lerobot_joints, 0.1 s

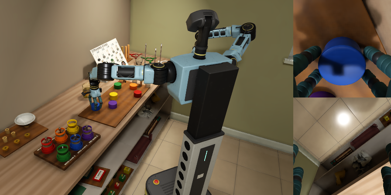R joints -22 126 28 122 119 -74 -47, 395 -264 284, 0 0 -100, 0 100 0, 112, tips 19 -66 131, 19 66 131, -19 66 131, -19 -66 131. L joints 89 65 -121 72 -80 60 15, 478 478 41, 0 0 -100, 98 17 0, 55, tips 19 36 131, 19 -35 131, -19 -35 131, -19 35 131. Torso joints 738. Base. Camera -860 782 927, 76 -40 -51, -43 -90 6
{"right_j1.pos": -22.4, "right_j2.pos": 126.3, "right_j3.pos": 27.9, "right_j4.pos": 121.6, "right_j5.pos": 119.4, "right_j6.pos": -73.8, "right_j7.pos": -46.7, "right_grip.pos": 100, "right_thumb_x.pos": 18.6, "right_thumb_y.pos": -65.8, "right_thumb_z.pos": 131.2, "right_index_x.pos": 18.6, "right_index_y.pos": 65.7, "right_index_z.pos": 131.2, "right_middle_x.pos": -18.6, "right_middle_y.pos": 65.7, "right_middle_z.pos": 131.2, "right_ring_x.pos": -18.6, "right_ring_y.pos": -65.7, "right_ring_z.pos": 131.2, "left_j1.pos": 89.4, "left_j2.pos": 64.6, "left_j3.pos": -120.9, "left_j4.pos": 72.2, "left_j5.pos": -79.6, "left_j6.pos": 60.2, "left_j7.pos": 14.8, "left_grip.pos": 49, "left_thumb_x.pos": 18.8, "left_thumb_y.pos": 35.8, "left_thumb_z.pos": 131.4, "left_index_x.pos": 18.6, "left_index_y.pos": -35.0, "left_index_z.pos": 131.3, "left_middle_x.pos": -18.6, "left_middle_y.pos": -35.0, "left_middle_z.pos": 131.0, "left_ring_x.pos": -18.6, "left_ring_y.pos": 35.2, "left_ring_z.pos": 131.2, "t1.pos": 738.0, "forward.pos": 0.0, "left.pos": 0.0, "turn_left.pos": 0.0}

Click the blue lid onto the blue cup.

{"right_j1.pos": -22.5, "right_j2.pos": 126.3, "right_j3.pos": 27.9, "right_j4.pos": 121.6, "right_j5.pos": 119.4, "right_j6.pos": -73.8, "right_j7.pos": -46.7, "right_grip.pos": 100, "right_thumb_x.pos": 18.6, "right_thumb_y.pos": -65.8, "right_thumb_z.pos": 131.2, "right_index_x.pos": 18.6, "right_index_y.pos": 65.7, "right_index_z.pos": 131.2, "right_middle_x.pos": -18.6, "right_middle_y.pos": 65.7, "right_middle_z.pos": 131.2, "right_ring_x.pos": -18.6, "right_ring_y.pos": -65.7, "right_ring_z.pos": 131.2, "left_j1.pos": 89.3, "left_j2.pos": 64.8, "left_j3.pos": -120.8, "left_j4.pos": 72.3, "left_j5.pos": -79.6, "left_j6.pos": 60.0, "left_j7.pos": 14.7, "left_grip.pos": 32, "left_thumb_x.pos": 18.8, "left_thumb_y.pos": 30.8, "left_thumb_z.pos": 131.4, "left_index_x.pos": 18.6, "left_index_y.pos": -30.1, "left_index_z.pos": 131.3, "left_middle_x.pos": -18.6, "left_middle_y.pos": -30.0, "left_middle_z.pos": 131.0, "left_ring_x.pos": -18.6, "left_ring_y.pos": 30.2, "left_ring_z.pos": 131.2, "t1.pos": 738.0, "forward.pos": 0.0, "left.pos": 0.0, "turn_left.pos": 0.0}
